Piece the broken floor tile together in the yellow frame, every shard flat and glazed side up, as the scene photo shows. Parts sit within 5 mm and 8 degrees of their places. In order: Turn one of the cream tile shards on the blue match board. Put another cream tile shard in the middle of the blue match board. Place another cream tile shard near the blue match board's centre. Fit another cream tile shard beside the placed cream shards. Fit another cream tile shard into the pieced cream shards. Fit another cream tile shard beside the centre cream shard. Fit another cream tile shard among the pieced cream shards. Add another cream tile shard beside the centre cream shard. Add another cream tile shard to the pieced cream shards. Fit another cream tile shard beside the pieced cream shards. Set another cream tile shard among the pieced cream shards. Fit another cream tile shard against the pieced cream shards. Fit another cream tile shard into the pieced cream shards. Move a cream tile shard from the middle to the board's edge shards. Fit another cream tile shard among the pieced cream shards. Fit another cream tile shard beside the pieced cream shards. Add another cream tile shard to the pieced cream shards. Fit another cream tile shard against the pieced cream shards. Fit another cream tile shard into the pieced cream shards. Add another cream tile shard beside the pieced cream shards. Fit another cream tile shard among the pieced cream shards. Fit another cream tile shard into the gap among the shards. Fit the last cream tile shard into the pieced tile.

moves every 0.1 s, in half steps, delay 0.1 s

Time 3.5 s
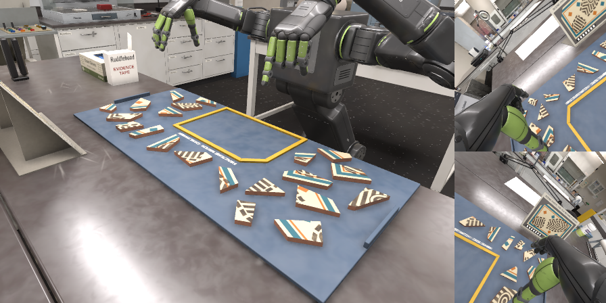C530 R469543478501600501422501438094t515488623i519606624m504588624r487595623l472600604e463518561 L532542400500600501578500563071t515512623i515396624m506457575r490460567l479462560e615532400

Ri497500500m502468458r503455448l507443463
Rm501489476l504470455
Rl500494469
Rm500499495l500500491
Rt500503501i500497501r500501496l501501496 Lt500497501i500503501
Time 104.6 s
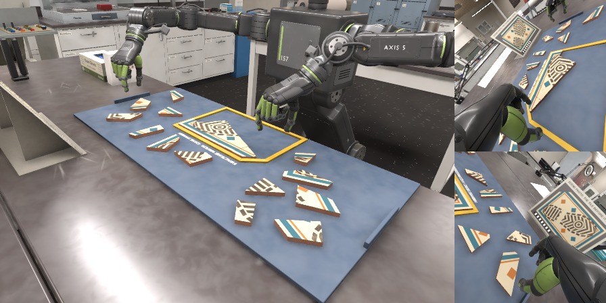C530 R426580498500600500463500407033t515513625i515580625m506543574r490540566l479539560e464536589 L535580420493600499600507503035t515487624i515419626m506457574r490460566l478460559e635527405

L564508468502552496500
L562516472500550496500
L554526476500544496500
L536534486500530498500
L520532492498518498500
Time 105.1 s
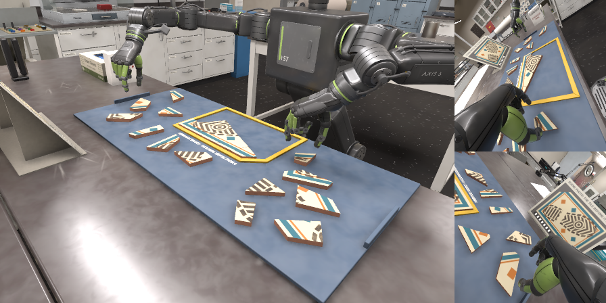C530 R426580497500600500463500407033t515513625i515580625m506543574r490540566l479539560e464536589 L550584412496600502593505463035t515487624i515419626m506457574r490460566l478460559e647535409

L508516498
hold
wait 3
L500498502
hold
L500498504
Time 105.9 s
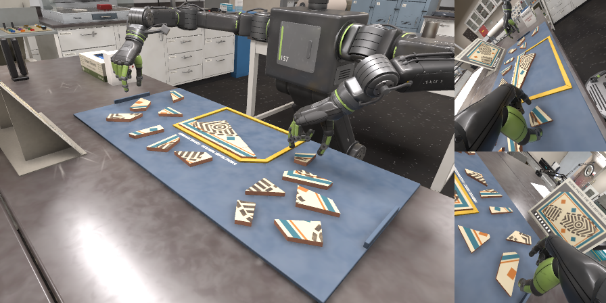C530 R426580497500600500463500407033t515513625i515580625m506543574r490540566l479539560e464536589 L552588410497600501590503456035t515487624i515419626m506457574r490460566l478460559e647536409

hold
hold
hold
L498508500
L496516498
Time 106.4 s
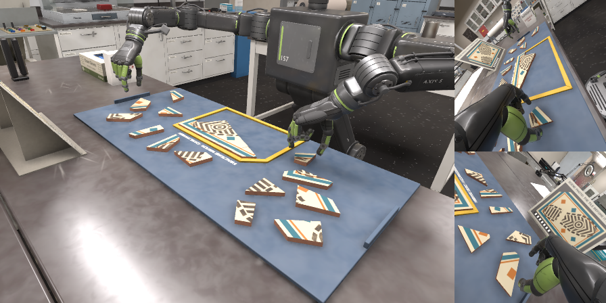C530 R426580497500600500463500407033t515513625i515580625m506543574r490540566l479539560e464536589 L552589411497600501590503456035t515487624i515419626m506457574r490460566l478460559e647536409

L498520500500500498500
L500520502
L500514502
L500508500
hold
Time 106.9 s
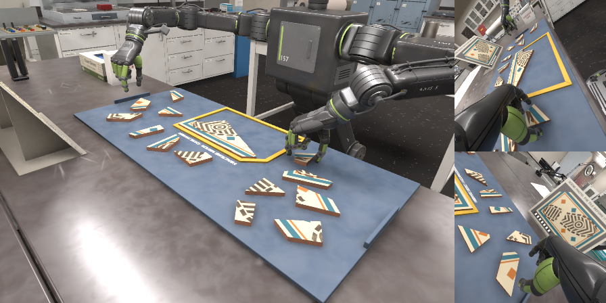C530 R426580497500600500463500407033t515513625i515580625m506543574r490540566l479539560e464536589 L551594410498600501590503456035t515487624i515419626m506457574r490460566l478460559e646536409

hold
L502498502
hold
Lt500493500i500506500
Lt500487500i500512500
Lt500488500i500512500
Lt500490500i500511500
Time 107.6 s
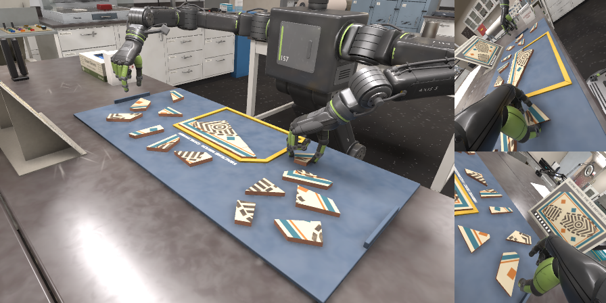C530 R426580497500600500463500407033t515513625i515580625m506543574r490540566l479539560e464536589 L551594410498600501590503456023t515479625i515426626m506457574r490460566l478460559e646536408

Lt500498499i501504499
Lt500494498i501508498m500500497r500500498l501500498
Lt501490497i502511497r500500497
Li501509498m500500497r500500497l501500497
L502496502t501487498i501512498m500500497r500500497
